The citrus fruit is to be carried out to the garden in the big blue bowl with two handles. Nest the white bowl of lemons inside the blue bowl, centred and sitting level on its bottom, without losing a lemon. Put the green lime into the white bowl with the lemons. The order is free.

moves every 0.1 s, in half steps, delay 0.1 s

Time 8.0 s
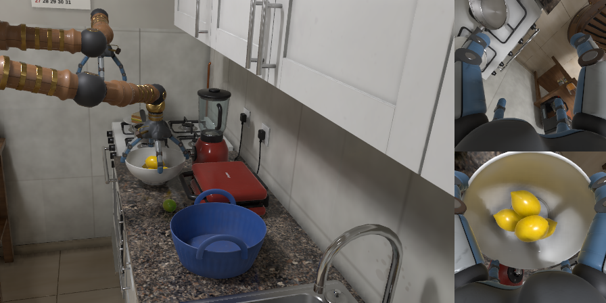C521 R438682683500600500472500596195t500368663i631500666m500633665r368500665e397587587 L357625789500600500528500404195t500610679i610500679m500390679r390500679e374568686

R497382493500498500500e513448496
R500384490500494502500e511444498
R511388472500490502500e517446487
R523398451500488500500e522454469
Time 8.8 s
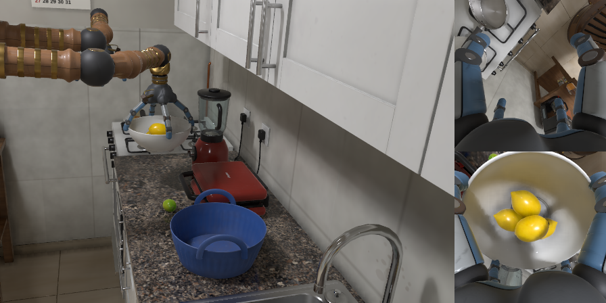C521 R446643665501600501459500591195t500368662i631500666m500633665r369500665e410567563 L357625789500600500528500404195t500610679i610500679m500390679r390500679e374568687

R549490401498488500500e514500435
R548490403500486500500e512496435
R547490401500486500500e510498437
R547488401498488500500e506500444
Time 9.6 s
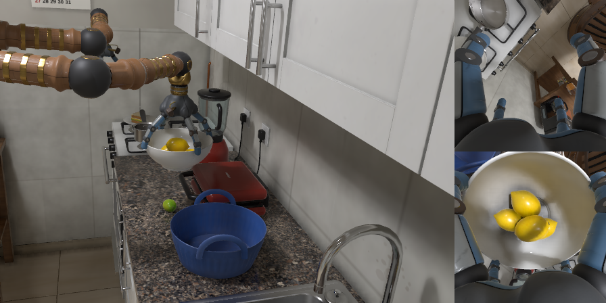C521 R467643625501600500442500581195t500368662i631500666m500633665r369500665e413567533 L357625789500600500528500404195t500610679i610500679m500390679r390500679e374568687

R546488403500488500500e498496457
R546488403500488500500e495498458
R546488403498488500500e494498466
R546490403498488500500e495502473
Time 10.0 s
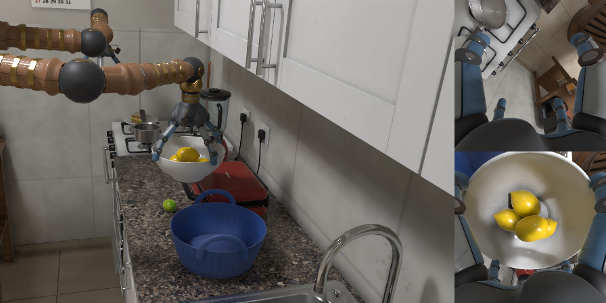C521 R478643603500600501434500575195t500368662i631500666m500633665r369500665e412566520 L357625789500600500528500404195t500610679i610500679m500390679r390500679e374568687

R546490403498488498500e495502473
R546490403498490498500e496498477
R546488405498492498500e497494483
R546488405498494500500e496498491
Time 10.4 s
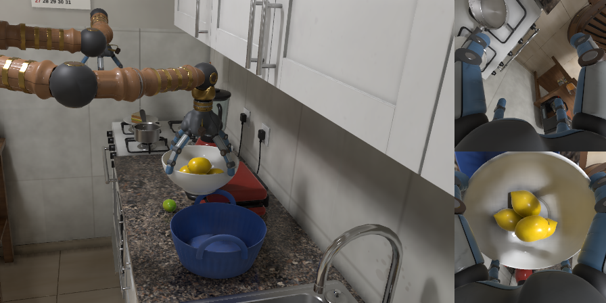C521 R489643582500600500427500568195t500368662i631500666m500633665r369500665e411567511 L357625789500600500528500404195t500610679i610500679m500390679r390500679e374568687

R546488407e498500500
R540492414e499500504
R531504430i454501515e500506510
R524514449e501512516
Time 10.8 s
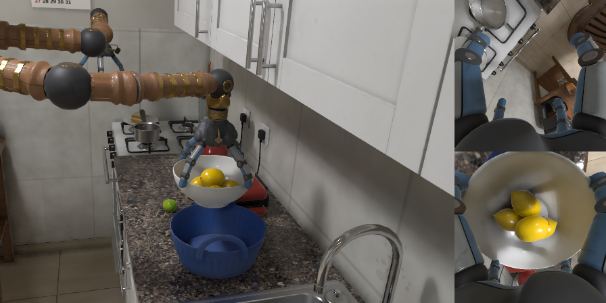C521 R500643561500600500424500565195t500368662i631500666m500633665r369500665e409567506 L357625788500600500528500404195t500610679i610500679m500390679r390500679e374568687

R511520472498500498500e504514521
R502516490e502516521
R496502499e504508521
R493494503e503502519
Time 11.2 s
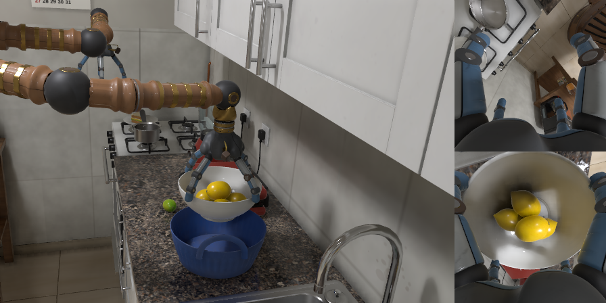C521 R504650553500600500424500565195t500368662i631500666m500633665r369499665e409570506 L357625788500600500528500404195t500610679i610500679m500390679r390500679e374567687

Re506500521
hold
hold
hold
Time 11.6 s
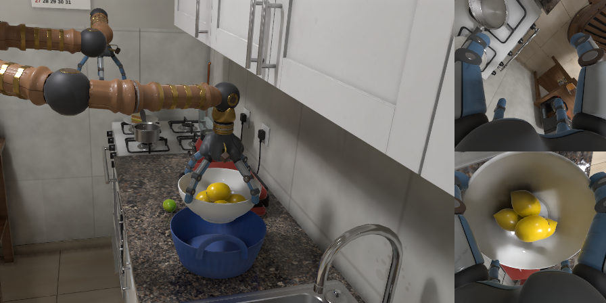C521 R504650553500600500424501566195t500368662i631500666m500633665r369500665e409570506 L357625788500600500528500404195t500610679i610500679m500390679r390500679e374568687

hold
R493486503
R493486505
hold
hold
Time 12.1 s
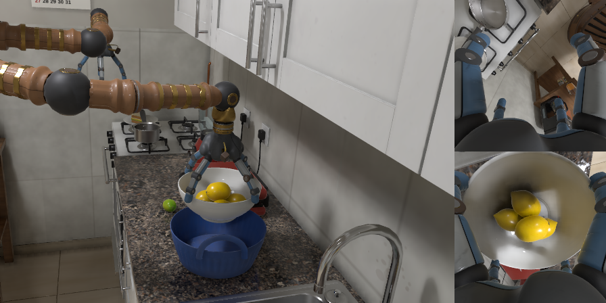C521 R504650554500600500424501566195t500368662i631500666m500633665r369500665e409570506 L357625788500600500528500404195t500610679i610500679m500390679r390500679e374568687

hold
R496506501
R497526504502500498500e507518528
R499548506t499531512i455500515m499449517e508530536
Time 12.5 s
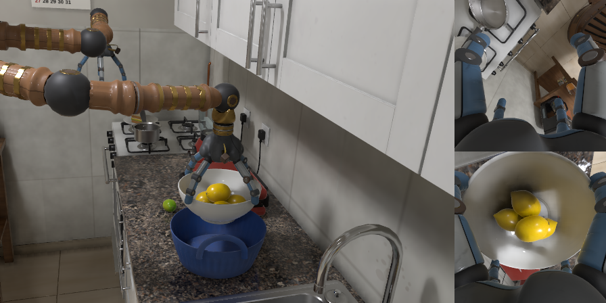C521 R504654554500600500424500566195t500368662i631500666m500633665r369500665e409572507 L357625788500600500528500404195t500610679i610500679m500390679r390500679e374568687

R499562506e508540544
R497574506500500500500e503546547
R496572501e505544548
R496562501e502538545
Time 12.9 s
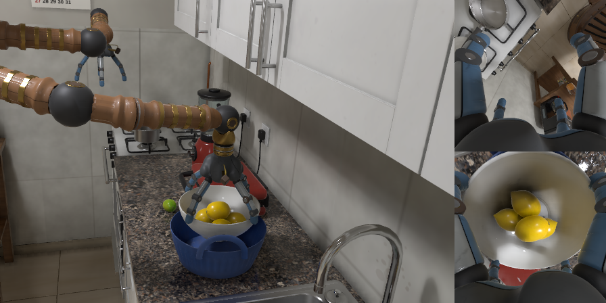C521 R505669555499600501424499566195t500368662i631500666m500633665r369500665e409579512 L357625788500600500528500404195t500610679i610500679m500390679r390500679e374567687

R496546501e502530543
R494530501e501524537
R492516501e504514533
R494502499e503508527
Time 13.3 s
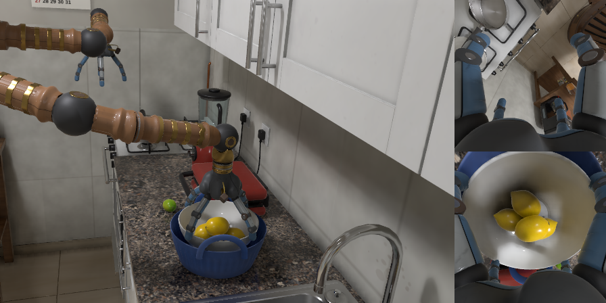C521 R505681555500600501424499565195t500368662i631500666m500633665r369500665e409586516 L357625788500600500528500404195t500610679i610500679m500390679r390500679e374568687

Re505502525
hold
hold
R494490501
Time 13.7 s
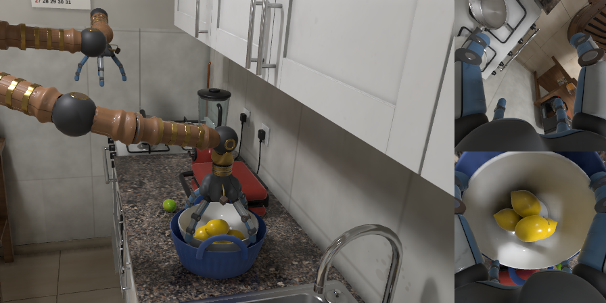C521 R505682555500600501424499566195t500368662i631500666m500633665r369500665e409587517 L357625788500600500528500404195t500610679i610500679m500390679r390500679e374567687

R494494499
R494498499
R494500499
R494500501
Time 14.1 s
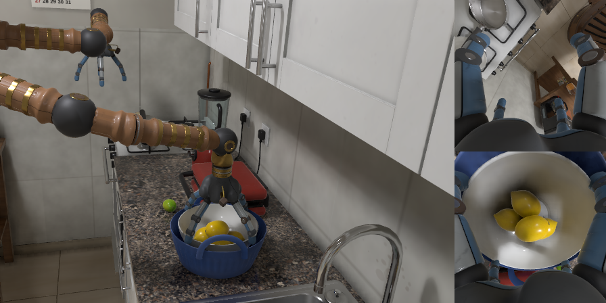C521 R505684555500600501424500565195t500368662i631500666m500633665r369500665e409588518 L357625788500600500528500404195t500610679i610500679m500390679r390500679e374567687

R494498499
R494498501
R494500501
R494500501498500498500
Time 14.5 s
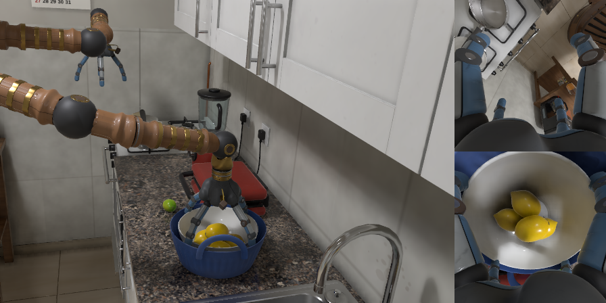C521 R505686555500600501424499566195t500368662i631500666m500632665r369500665e408589519 L357625788500600500528500404195t500610679i610500679m500390679r390500679e374567687

R494500501
R494502501
R494488499t499531512i456500515m498449517
hold
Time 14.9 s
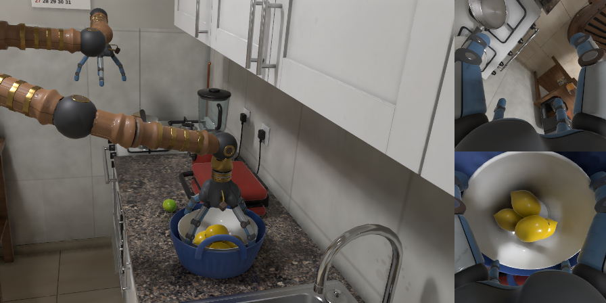C521 R505687555500600500424500565195t500368662i631499666m500632665r369500665e408590520 L357625789500600500528500404195t500610679i610500679m500390679r390500679e374567687

R496488499500500498500
hold
hold
hold
R496496501t499523510i468500513m499462515r537501514
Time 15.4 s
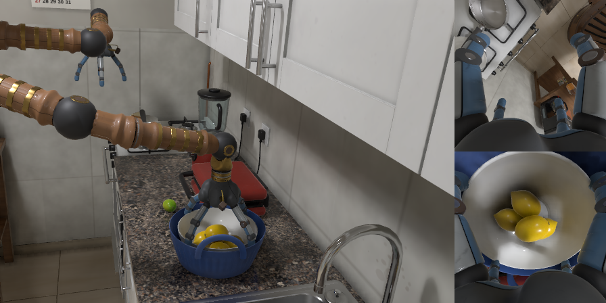C521 R505687555500600500424500565195t500368662i631500665m500632665r369500665e408590519 L357625789500600500528500404195t500610679i610500679m500390679r390500679e374567687

Rt500508504i490500506m500488507r512500507
Rt500499500i501500500m500501500r499500500
R496498499t500498498m500502499r498500499
R496496499i502500499
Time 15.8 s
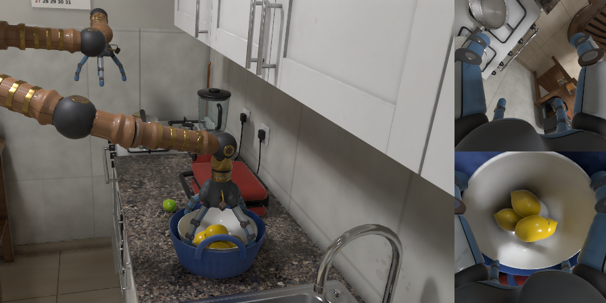C521 R505687555500600500425500566195t500368662i632499665m501633665r369500665e408590520 L357625789500600500528500404195t500610679i610500679m500390679r390500679e374568687

R496488499m499502499
R494474499r497499499
R494452499m499503499
R496430499r497499499
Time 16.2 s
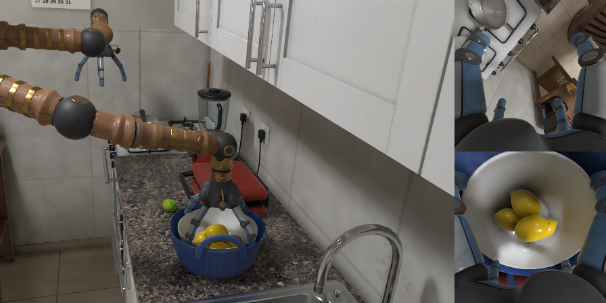C521 R505686555500600501424500565195t500367661i632500665m501633665r368500665e408589519 L357625789499600500528500404195t500610679i610500679m500390679r390500679e374568687

R492430499t500499500m500499500
R494430501i501500499m500499500e509466504
R496444499r500501500
R498460500i501501499r500501499
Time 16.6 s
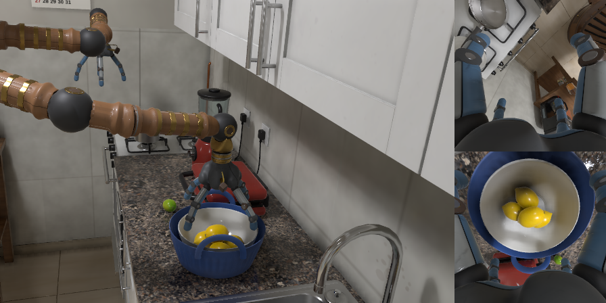C521 R504671555501600500424501565195t500365660i633499664m500634664r365499664e409582512 L356625789500600500528500404195t500610679i610500679m500390679r390500679e374568687

R496480499
hold
hold
Rt500500501
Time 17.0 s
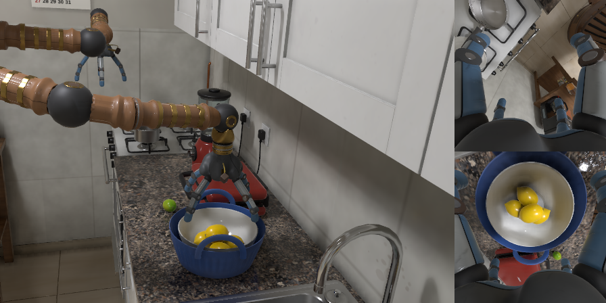C521 R505666555501600500424500565195t500365661i634500664m500634664r366500663e409579511 L357625789500600500528500404195t500610679i610500679m500390679r390500679e374568687

hold
Ri501500499
hold
R498500500
hold
R496498499
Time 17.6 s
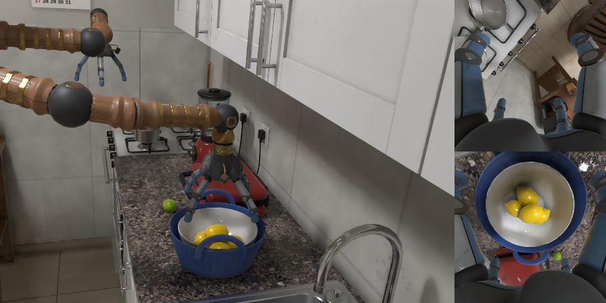C521 R505666555500600500424500565195t500365661i633500664m500634664r366500663e409579512 L357625789500600500528500404195t500610679i610500679m500390679r390500679e374568687

hold
hold
R486488510t500507506i494500504m500494503r506500504
R475482524t500513510i488500508m500489507r512500508
R460480541t500514510i488500508m500488507r512500508
